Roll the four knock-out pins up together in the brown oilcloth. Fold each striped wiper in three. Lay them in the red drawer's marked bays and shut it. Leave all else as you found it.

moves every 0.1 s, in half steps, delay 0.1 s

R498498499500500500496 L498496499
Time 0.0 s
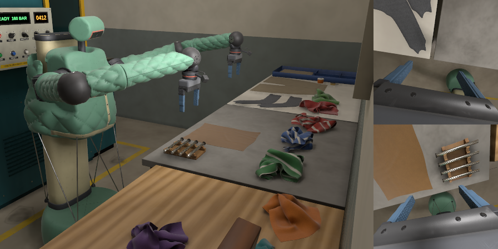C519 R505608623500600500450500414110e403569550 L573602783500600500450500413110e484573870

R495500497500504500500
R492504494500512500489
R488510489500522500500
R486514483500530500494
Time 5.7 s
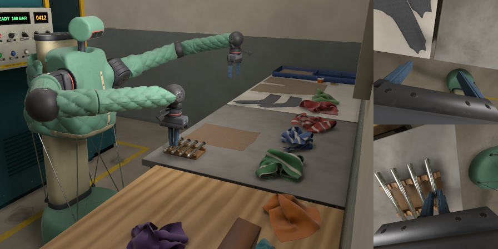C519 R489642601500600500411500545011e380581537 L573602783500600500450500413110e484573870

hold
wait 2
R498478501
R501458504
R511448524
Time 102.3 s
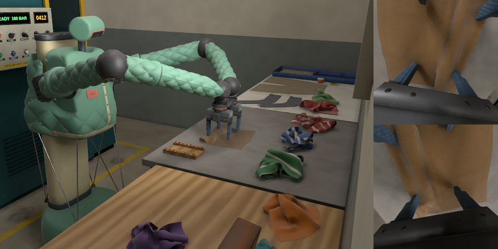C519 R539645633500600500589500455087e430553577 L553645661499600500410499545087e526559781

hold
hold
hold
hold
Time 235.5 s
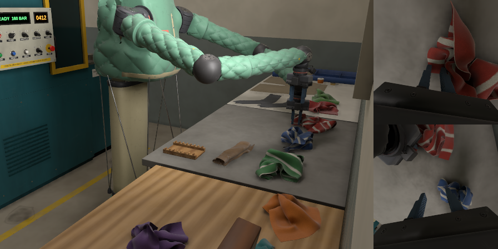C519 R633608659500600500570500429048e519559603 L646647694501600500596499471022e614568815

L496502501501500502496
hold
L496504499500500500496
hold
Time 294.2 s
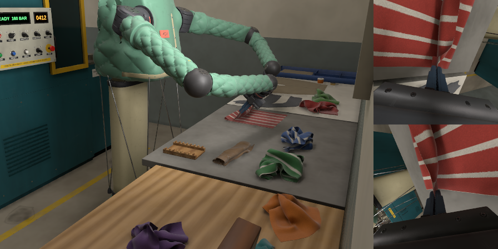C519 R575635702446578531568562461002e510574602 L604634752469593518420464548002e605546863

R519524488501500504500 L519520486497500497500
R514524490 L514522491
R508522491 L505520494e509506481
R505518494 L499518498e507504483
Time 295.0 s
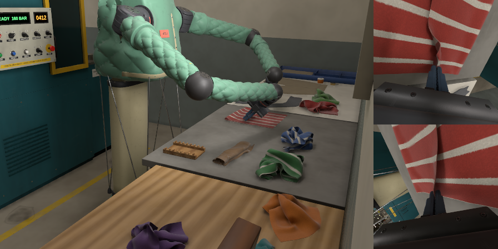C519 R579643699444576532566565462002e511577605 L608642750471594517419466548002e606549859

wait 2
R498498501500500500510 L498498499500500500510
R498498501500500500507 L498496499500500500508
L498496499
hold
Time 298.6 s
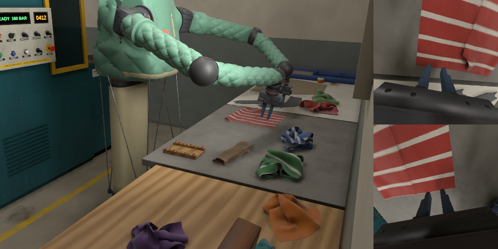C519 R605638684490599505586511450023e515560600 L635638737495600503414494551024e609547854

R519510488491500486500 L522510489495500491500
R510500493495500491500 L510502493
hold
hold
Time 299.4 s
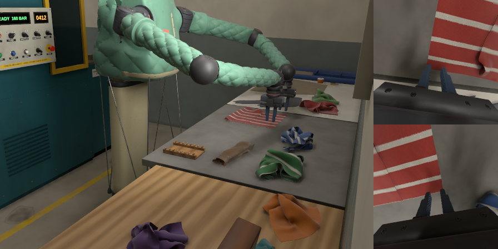C519 R609640682499600500587500450023e515560600 L639640735498600500414498550024e609548853

L475482508510484526500
L473480508511482528500
L471480509511482530500
L472480511511482530500e509504476
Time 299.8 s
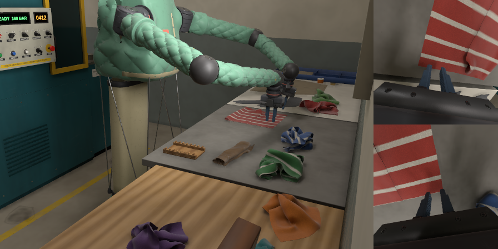C519 R609640682499600500587500450023e515560600 L634637737479598506410479538021e610549851

L472480511511482530500
L471482509511482528500
L471486509511482528500
L468494512509482531500
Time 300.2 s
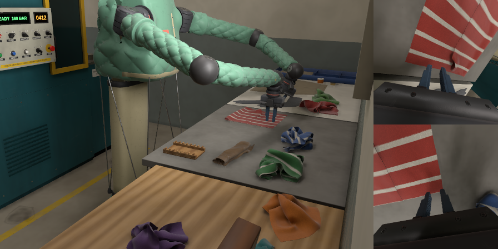C519 R609640682499600500587500450023e515560600 L628634739459591510413458524021e610549849

L464502513506482532500
L462508514504482532500
L466506513503482530500
L464508513505482530500
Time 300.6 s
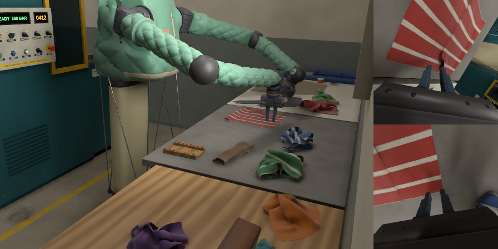C519 R609640682499600500587500450023e515560600 L623635741441580507421441513021e609552850

L464508513504482528500
L468510510503486522500e496520495
L471510507501492516500
L473512502
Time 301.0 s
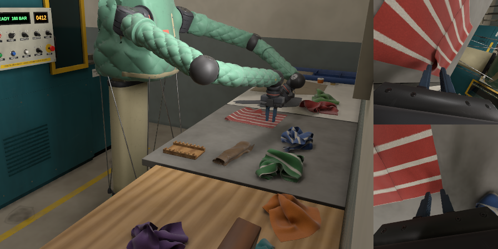C519 R609640682499600500587500450023e515560600 L616637744426567501433426502021e607556853

L475514501501498502500
L481510500
L487506500
hold
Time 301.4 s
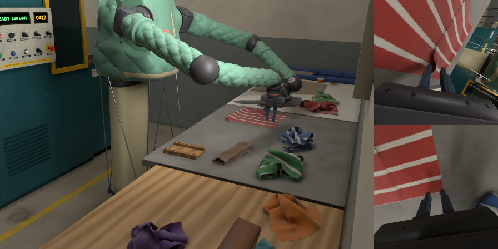C519 R609640682499600500587500450023e515560600 L611640745424565500435424501021e606558853

hold
hold
L491502499
L485506498
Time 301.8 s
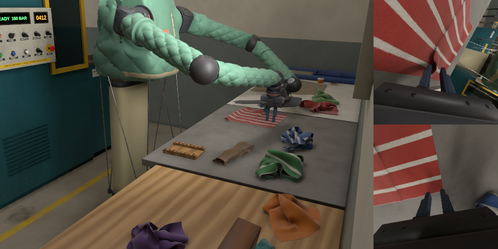C519 R609640682499600500587501450023e515560600 L611641745424565500435424501021e606558854

L483508499
L485506500
L490504501
hold
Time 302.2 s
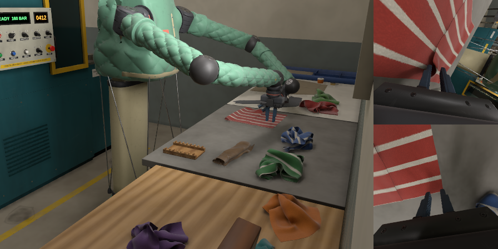C519 R609640682499600500587500450023e515560600 L608643745424565500435424501021e606559854

hold
hold
L498496499500500500491
hold
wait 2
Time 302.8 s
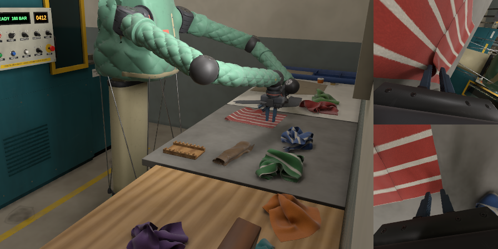C519 R609640682499600500587500450023e515560600 L608643745424565500435424501012e606559854

L498496501500500500495
hold
hold
hold
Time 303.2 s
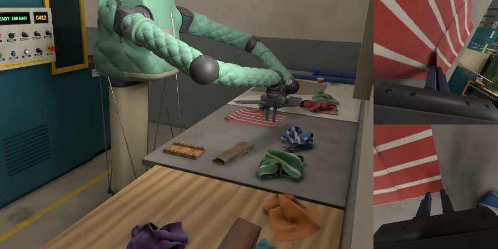C519 R609640682499600500587500450023e515560600 L608643745424564500436424501005e606559854

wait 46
L498498499499500498495
hold
hold
hold
hold
hold
hold
hold
L498490501501508498500
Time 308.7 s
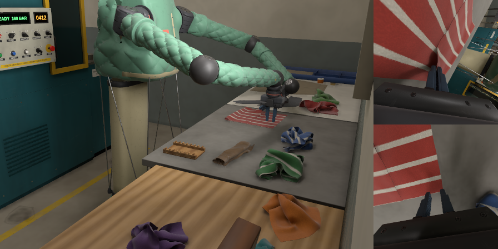C519 R609640682499600500587500450023e515560600 L608643745424565500435424501003e606559854

L500482500500514494500
L501474502499522490500
L501472504498526488500
L503470503498530488500e518486469
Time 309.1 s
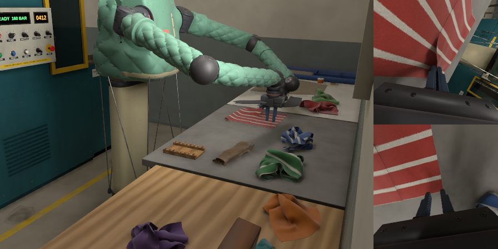C519 R609640682499600500587501450023e515560600 L609639745429570510431428511003e607557852

L504470501498528488500e518480471
L504474501499522490500e513490475
L502480501500516492500e509496481
hold
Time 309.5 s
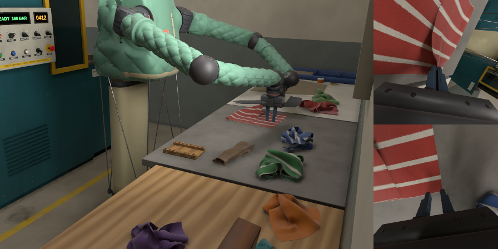C519 R609640682499600500587501450023e515560600 L610635746436574520429433523002e609553850

R496498501 L498494499499504498500
hold
hold
hold
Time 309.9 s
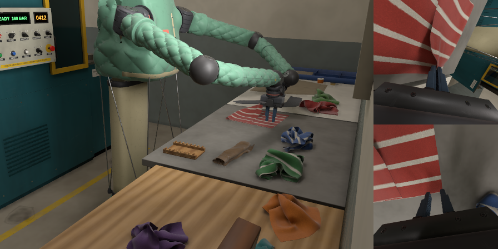C519 R609640682499600500587500450023e515560600 L610634745437575521429434524002e609553849

L496498501502500508500
L494498502505500515500
L494498500507500523500
L494496500509500529500
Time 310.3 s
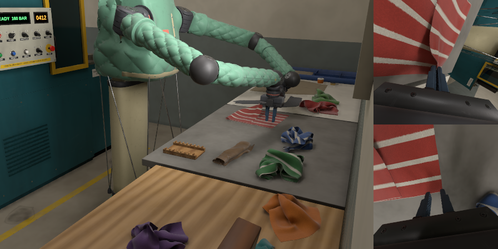C519 R609640682499600500587500450023e515560600 L610634746430568523436426522002e610555847

L492496500510500532500
L492498500510500532500
L494498500510500524500
L496496499507500517500
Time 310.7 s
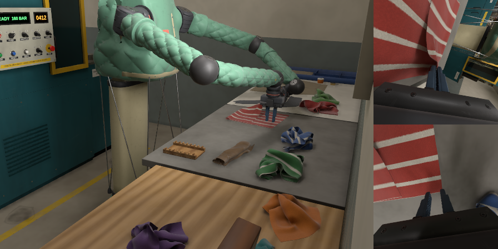C519 R609640682499600500587501450023e515560600 L609634746417550527453413516003e611560841

Le506510473
L496496501501500504500
hold
hold
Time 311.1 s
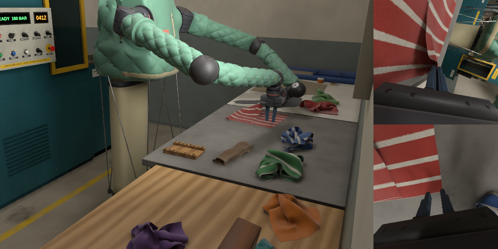C519 R609640682499600500587500450023e515560600 L609634746416546528457411515003e611560840

L498498499500500500510
hold
hold
hold
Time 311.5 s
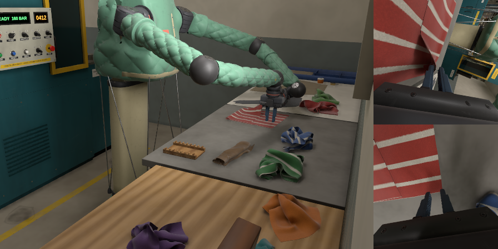C519 R609640682499600500587500450023e515560600 L609634746415546528457411515013e611560840

hold
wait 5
L503496495499498496503
L510498491498496494506
L516498485498494492500
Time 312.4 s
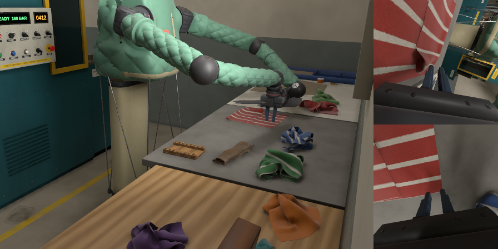C519 R609640682499600500587500450023e515560600 L609634745416547527455412515017e611560840

L519500481497492490503
L519504480498490486500
L519510480497490484500
L514516479495490485500e505502482
